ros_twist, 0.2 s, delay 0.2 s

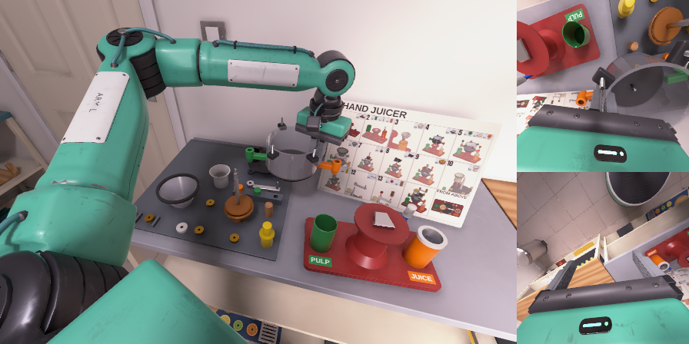R 361 -389 381, 0 0 -100, 0 100 0, 110. L 587 210 213, 0 0 -100, 3 100 0, 4. Base. Head 36 40. Camera 123 50 566, 62 45 -64, 59 -81 0

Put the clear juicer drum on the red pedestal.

right_twist: {linear: {x: 0.000, y: 0.000, z: 0.000}, angular: {x: 0.00, y: 0.00, z: 0.00}}
right_gripper: {position: 0.110}
left_twist: {linear: {x: -0.025, y: -0.263, z: 0.042}, angular: {x: 0.00, y: -0.01, z: 0.03}}
left_gripper: {position: 0.000}
cmd_vel: {linear: {x: 0.000, y: 0.000}, angular: {z: 0.00}}
head: {pan: 0.00, tilt: 0.00}
